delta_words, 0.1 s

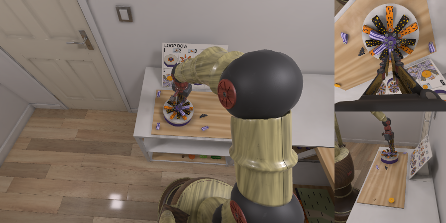R 93 720 505, 12 97 19, -84 0 54, 7. Base. Camera 851, 0 86 51, 100 0 0

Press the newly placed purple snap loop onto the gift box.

R left 3 down 3 near 2 tipaway 8 tipright 5 close 7 B500500500
